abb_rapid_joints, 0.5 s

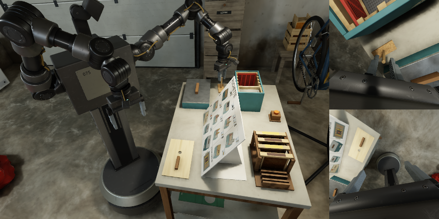R joints 149 -6 -133 101 -29 49 -158, 457 -10 311, 0 0 -100, 0 -100 0, 110. L joints 18 115 -57 101 -50 17 -83, 222 708 88, 0 0 -100, 11 -99 0, 30. Torso joints 727. Base. Camera 1068 -163 846, -69 35 -64, 52 85 -10
T_ROB_R: MoveAbsJ [148.8,-5.8,-133.3,101.3,-28.8,48.8,-158.5], vmax, fine, tool0;
T_ROB_R: g_MoveTo 110.0;
T_ROB_L: MoveAbsJ [17.9,114.8,-56.9,100.7,-49.9,16.8,-83.2], vmax, fine, tool0;
T_ROB_L: g_MoveTo 29.6;
Set_torso [726.7];
Set_base [0.0,0.0,0.0];

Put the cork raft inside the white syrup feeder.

T_ROB_L: MoveAbsJ [17.9,114.7,-57.1,100.6,-49.6,16.6,-83.3], vmax, fine, tool0;
T_ROB_L: g_MoveTo 0.0;
Set_base [-0.1,0.0,0.0];
